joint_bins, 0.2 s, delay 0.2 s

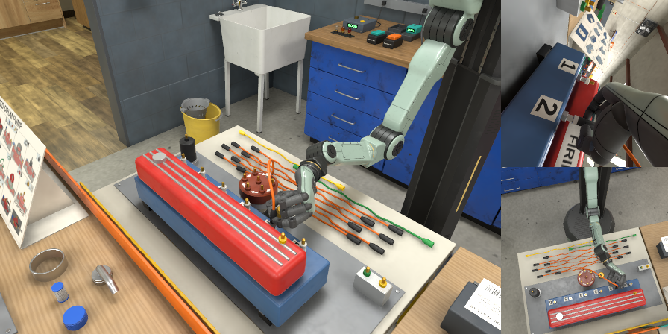R joints -23 24 87 41 -35 -113, 769 363 962, 96 15 -24, -11 98 16, 1, tips 20 42 127, 24 70 130, 8 54 75, -13 52 67. Torso joints 568. Base. Camera 982 1008 1618, -20 -78 -59, -97 25 -1

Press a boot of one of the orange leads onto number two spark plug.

127 128 133 118 122 137 0 128 128 128 128 128 128 128 128 128 128 128 128 128 128 128 128
